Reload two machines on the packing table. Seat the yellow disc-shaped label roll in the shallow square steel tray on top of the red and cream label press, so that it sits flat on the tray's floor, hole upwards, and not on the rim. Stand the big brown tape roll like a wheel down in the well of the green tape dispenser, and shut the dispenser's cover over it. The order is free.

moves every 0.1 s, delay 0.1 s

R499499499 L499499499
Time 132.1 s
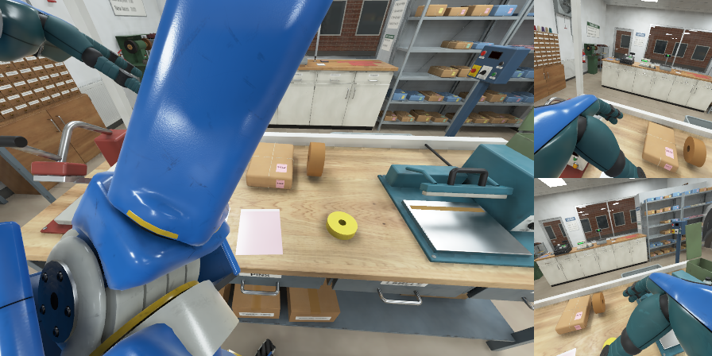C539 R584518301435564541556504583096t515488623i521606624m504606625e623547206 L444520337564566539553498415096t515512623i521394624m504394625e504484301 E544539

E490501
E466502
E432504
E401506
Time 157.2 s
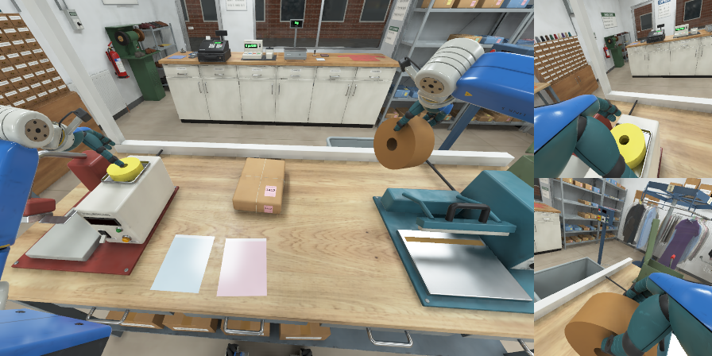C542 R599567381491590542598500521054t515512625i521580625m504581626e617531281 L383585372534588532566501425096t515518620i521389621m504388623e375592270 E503542

hold
B500498500
B500493500
B500486500
B500478500
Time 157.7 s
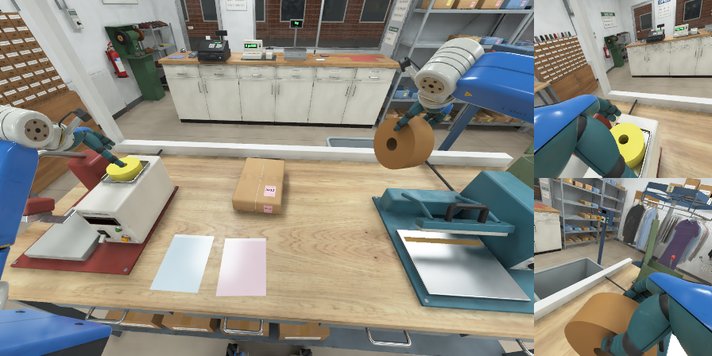C542 R599566381491591542598500521054t515512625i521580625m504581626e618531281 L383585372535588532566501425096t515518620i521389621m504388623e376592270 E503542

B500471500
B500464500
B500457500
B500451500
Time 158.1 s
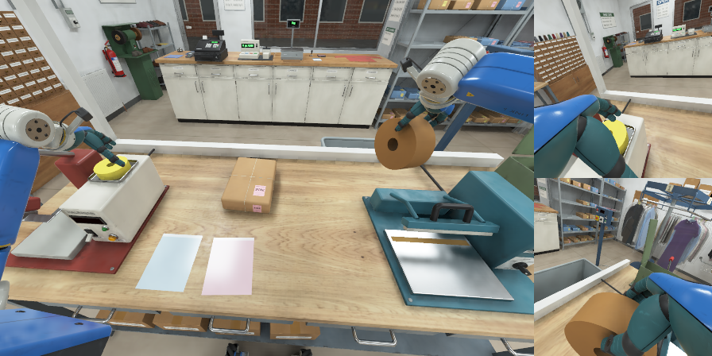C542 R600566381491591542598500520054t516512625i521580625m504581626e617531280 L384585372535588532566501425096t515518620i521389621m504388623e375592270 E503542

B499446500
R501496497 B499441500
B500436500
B500432500
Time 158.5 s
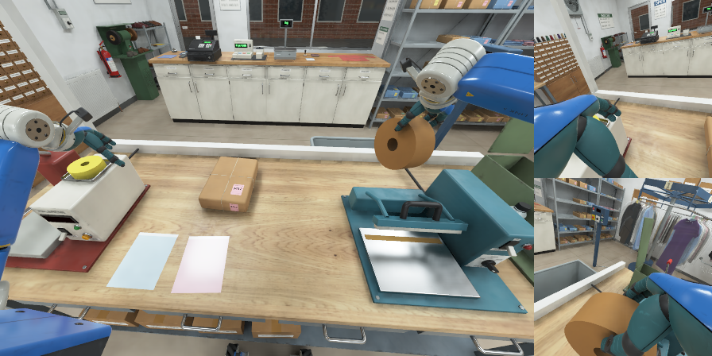C542 R600566381491590542598500521054t516512625i521580625m504581626e619531280 L384585372534588532566501425096t515518620i521389621m504388623e377592270 E503542

B499430500
B499428500
B500427499
B500426499
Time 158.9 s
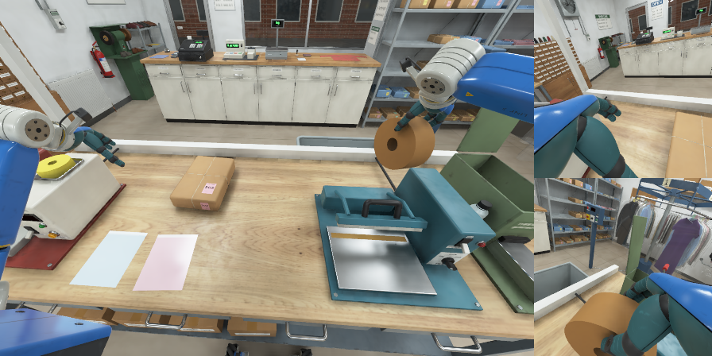C542 R599567381491590542598500520054t516512625i521580625m504581626e618531281 L383585372534588532566501425096t515518620i521389621m504388623e376592270 E503542

B500426500
B499427500
B499429500
B500433500
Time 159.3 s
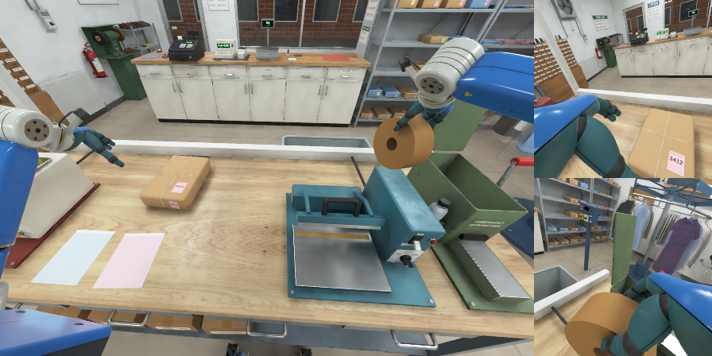C542 R599567381491590542598500521054t516512625i521580625m504581626e617531280 L383585372534588532566501425096t515518620i521389621m504388623e375592270 E503542

B500436499
B499441499
B499446500
B500451500
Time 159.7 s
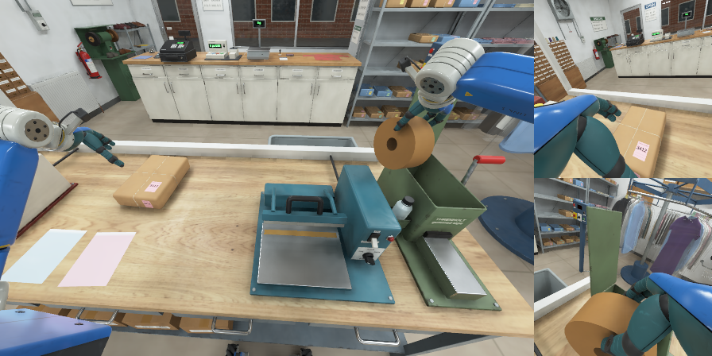C542 R598567381491590542598501521054t516512625i521580625m504581626e613531281 L383584372534589532566501425096t515518620i521389621m504388623e371592270 E503542

B500457500
B500463500
B500470500
B500477500
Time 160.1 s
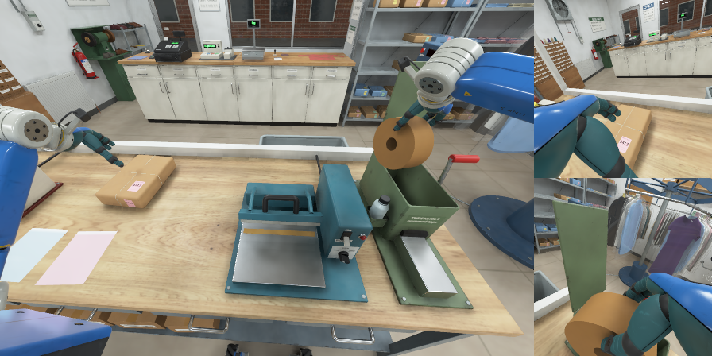C542 R598567381491590542598501521054t516512625i521580625m504581626e615531281 L382584372534589532566501425096t515518620i521389621m504388623e374592270 E503542

B500485500
hold
hold
hold
